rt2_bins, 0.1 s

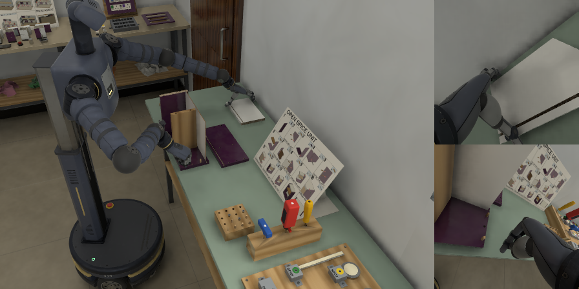R 433 -162 925, 1 -2 -100, 100 2 1, 0, tips 10 60 114, 21 29 111, 6 48 65, -10 43 56, -22 41 52. L 703 425 866, 0 0 -100, -93 -36 0, 96, tips 15 36 106, 22 -130 107, 4 -130 108, -12 -131 104, -31 -124 85. Base. Camera 591 -1456 2086, -1 78 -63, 100 1 1

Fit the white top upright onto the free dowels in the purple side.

0 128 128 128 128 128 128 255 127 122 131 128 133 131 128 129 128 128 128 128 128 128 127 128 128 127 128 128 128 0 128 128 128 128 128 128 128 128 128 128 128 128 128 128 128 128 128 128
